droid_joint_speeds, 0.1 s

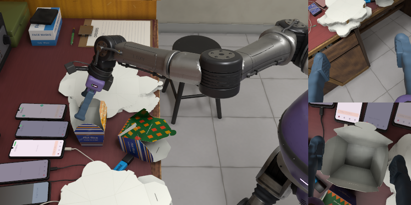R joints 101 -3 102 87 102 64 -42, 520 -619 932, 39 -22 -89, -71 -69 -15, 100. L joints 44 38 -21 133 -97 77 1, 404 90 1076, 30 -83 -48, -94 -35 2, 100. Torso joints 180. Camera 955 87 1696, -53 -51 -68, -70 71 2

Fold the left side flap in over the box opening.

[-0.23, -0.22, -0.18, -0.12, -0.35, -0.19, 0.34, 0.00, 0.00, 0.00, 0.00, 0.01, 0.00, 0.00, 0.01, 0.00, 0.000]
